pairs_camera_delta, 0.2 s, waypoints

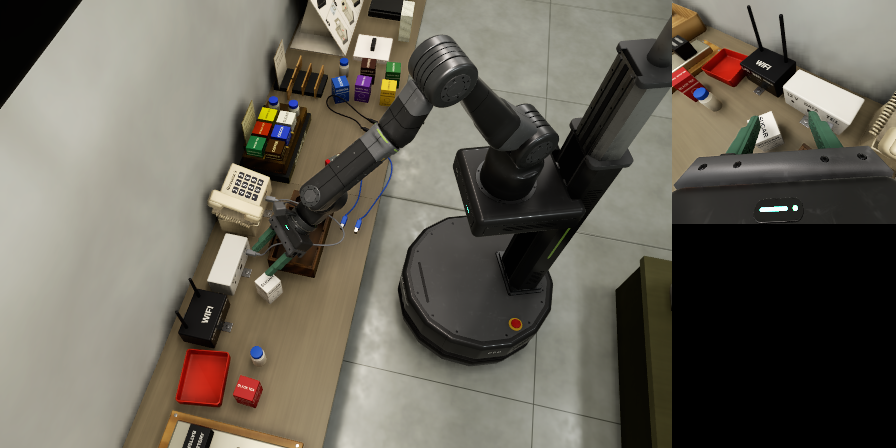R -171 84 1298, -68 66 31, -48 -72 50, 66. Base. Camera 1253, 0 -53 -85

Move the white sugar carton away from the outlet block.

position x=+11 y=+11 z=-6 rotation rx=+0.0 ry=-1.4 rz=-9.1 | base forward=+0 left=+0 turn_left=+0.0
